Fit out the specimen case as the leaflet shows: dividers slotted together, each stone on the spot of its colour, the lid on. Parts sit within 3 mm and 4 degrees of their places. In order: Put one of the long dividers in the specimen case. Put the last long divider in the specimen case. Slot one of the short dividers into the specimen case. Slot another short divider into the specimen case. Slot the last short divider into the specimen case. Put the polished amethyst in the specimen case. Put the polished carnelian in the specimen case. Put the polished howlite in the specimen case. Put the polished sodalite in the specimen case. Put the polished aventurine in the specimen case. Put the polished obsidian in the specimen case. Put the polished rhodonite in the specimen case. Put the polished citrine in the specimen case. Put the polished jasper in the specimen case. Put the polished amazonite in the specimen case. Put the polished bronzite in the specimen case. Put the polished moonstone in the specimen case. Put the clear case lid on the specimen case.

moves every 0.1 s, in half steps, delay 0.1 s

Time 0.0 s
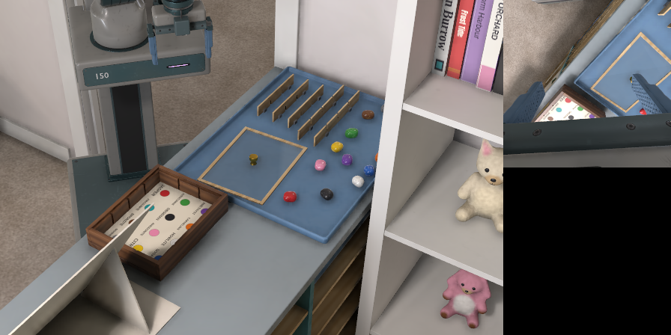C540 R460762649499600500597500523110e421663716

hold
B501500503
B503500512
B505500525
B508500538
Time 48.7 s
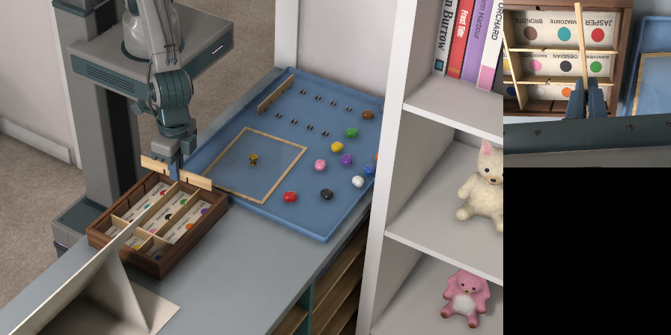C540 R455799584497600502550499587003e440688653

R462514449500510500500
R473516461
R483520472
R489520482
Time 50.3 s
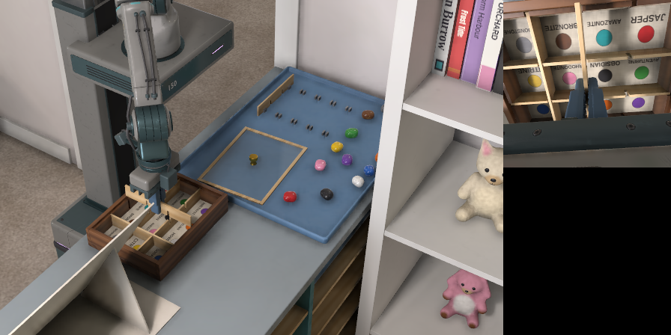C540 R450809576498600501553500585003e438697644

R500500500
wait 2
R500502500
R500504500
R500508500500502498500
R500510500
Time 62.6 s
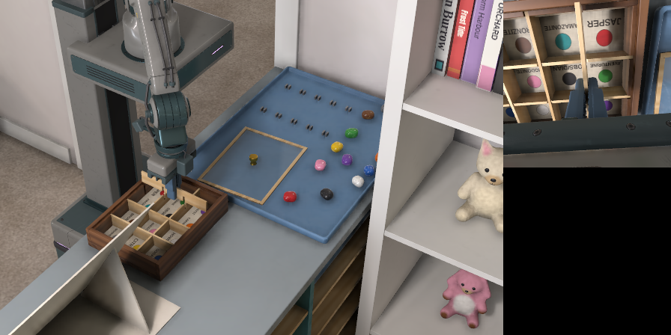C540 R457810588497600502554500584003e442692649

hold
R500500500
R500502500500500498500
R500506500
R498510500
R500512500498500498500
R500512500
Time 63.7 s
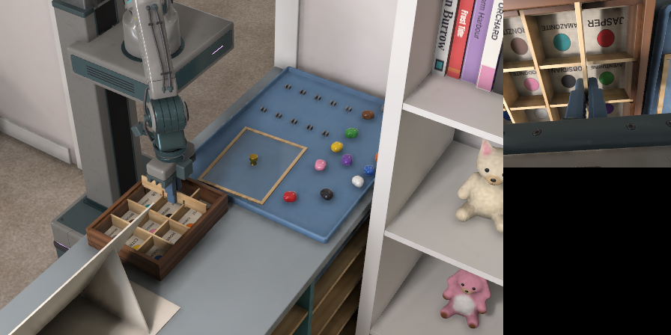C540 R457812588499600501554500584003e441693648

R500514502
R500524502
R500532500
R500528500
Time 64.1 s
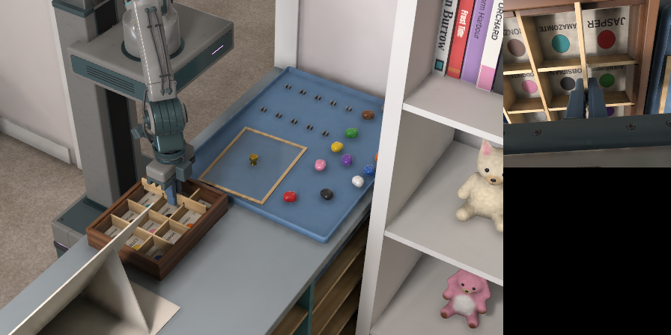C540 R457816588500600500554500584003e441695647

R500520500
hold
hold
R500502500500500500515
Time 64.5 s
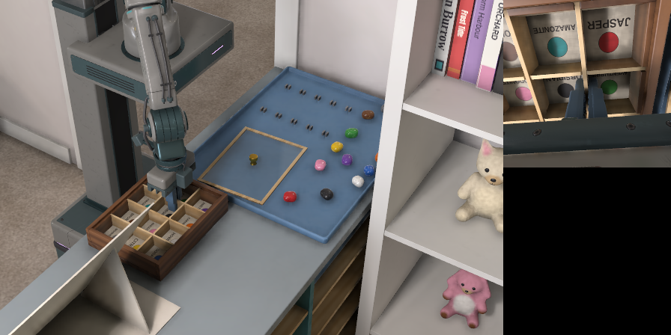C540 R457819588500600500554500584003e441696646

hold
hold
hold
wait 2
R500486500
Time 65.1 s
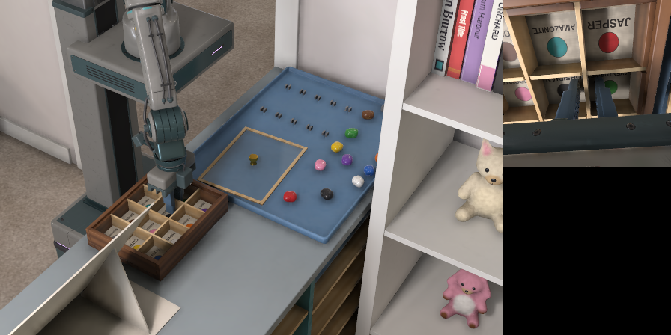C540 R457819588500600501554500584018e441696646

R500472500
R500452500
R506440503500502500516
R532436514500506500500
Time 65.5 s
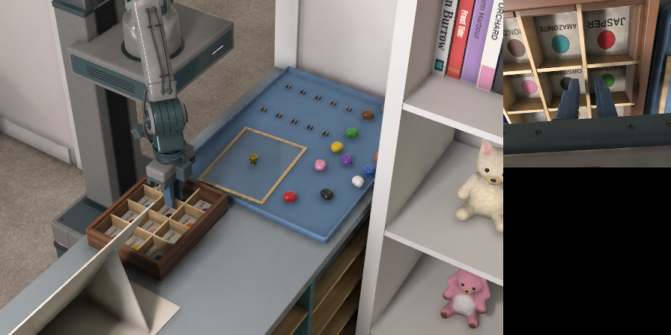C540 R458809588500600500554500584034e441691650

R562446527500514500500
R587466536500524500500
R597482540500532500500
R598492540500536500500
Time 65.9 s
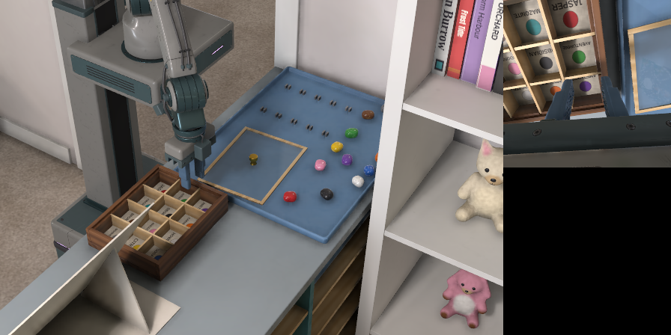C540 R473803595500600500566500575034e449686656

R600496542500538500500
R598496540500538498500
R600498542502538498500
R598500540502538500500
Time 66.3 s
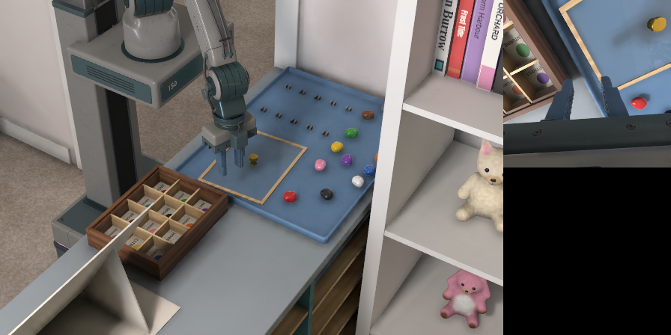C540 R493802603500600500584500555034e461685661

R600502542500538500500
R598500542500538500500
R598498542500538500500e551510521
R598500540500538500500e553512520
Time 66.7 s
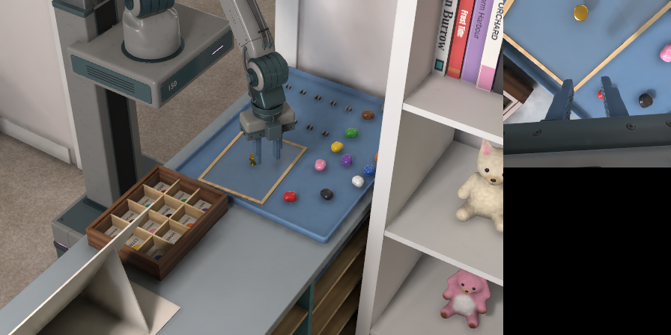C540 R513802612500600500595500530034e473687666

R600502542500538498500
R600500542500538498500
R598502542500538500500
R598504542500538500500
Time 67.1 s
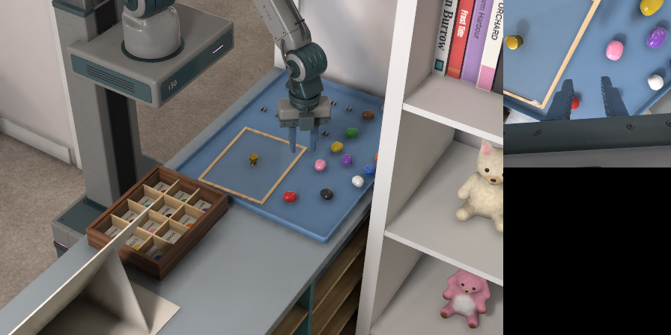C540 R536802621500600500600500500034e485690671

R596508542500536500500
R591512537500528498500
R580516533500520498500
R555520522500510500500
